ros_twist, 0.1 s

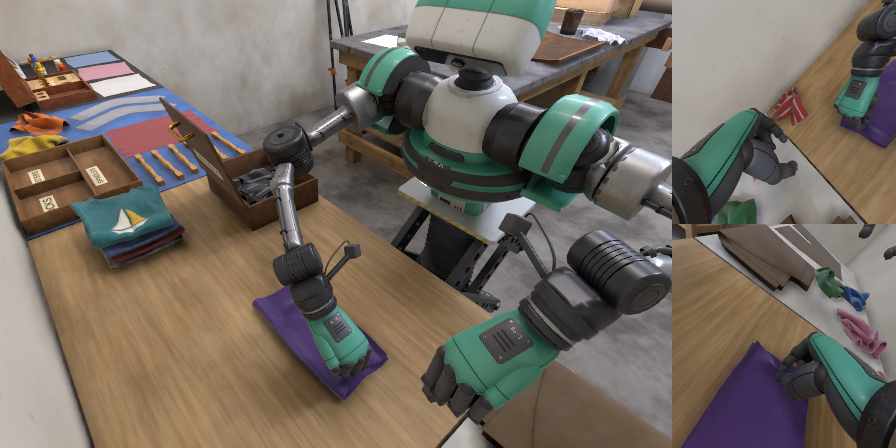R 485 125 18, -7 -1 -100, 1 100 -1, 0, tips 16 43 122, 17 55 124, 7 45 63, -11 43 56, -22 42 51. L 492 303 201, 4 -9 -100, -94 34 -6, 20, tips 15 -23 125, 15 -71 126, 6 -44 74, -10 -40 66, -21 -39 60. Base. Camera 749 384 641, -51 -59 -63, -75 66 0

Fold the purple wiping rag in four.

right_twist: {linear: {x: 0.003, y: -0.005, z: 0.054}, angular: {x: 0.00, y: 0.00, z: 0.00}}
right_gripper: {position: 0.000}
right_thumb: {thumb_x: 0.000, thumb_y: 0.000, thumb_z: 0.000}
right_index: {index_x: 0.000, index_y: 0.000, index_z: 0.000}
right_middle: {middle_x: 0.000, middle_y: 0.000, middle_z: 0.000}
right_ring: {ring_x: 0.000, ring_y: 0.000, ring_z: 0.000}
right_little: {little_x: 0.000, little_y: 0.000, little_z: 0.000}
left_twist: {linear: {x: 0.000, y: 0.000, z: 0.000}, angular: {x: 0.00, y: 0.00, z: 0.00}}
left_gripper: {position: 0.020}
left_thumb: {thumb_x: 0.000, thumb_y: 0.000, thumb_z: 0.000}
left_index: {index_x: 0.000, index_y: 0.000, index_z: 0.000}
left_middle: {middle_x: 0.000, middle_y: 0.000, middle_z: 0.000}
left_ring: {ring_x: 0.000, ring_y: 0.000, ring_z: 0.000}
left_little: {little_x: 0.000, little_y: 0.000, little_z: 0.000}
cmd_vel: {linear: {x: 0.000, y: 0.000}, angular: {z: 0.00}}
